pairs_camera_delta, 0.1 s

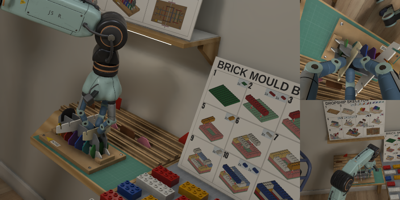R -134 64 1018, -19 87 45, -69 -44 57, 14, tips 0 -16 146, 12 7 146, -12 7 146. Base. Camera 1322, 10 -92 -39

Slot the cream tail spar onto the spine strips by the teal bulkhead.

position x=+2 y=-14 z=-5 rotation rx=+0.2 ry=+1.1 rz=+0.0 grip=+6 thumb thumb_x=+0 thumb_y=-1 thumb_z=+0 index index_x=+3 index_y=+1 index_z=+1 middle middle_x=-3 middle_y=+1 middle_z=+1 | base forward=+0 left=+0 turn_left=+0.0
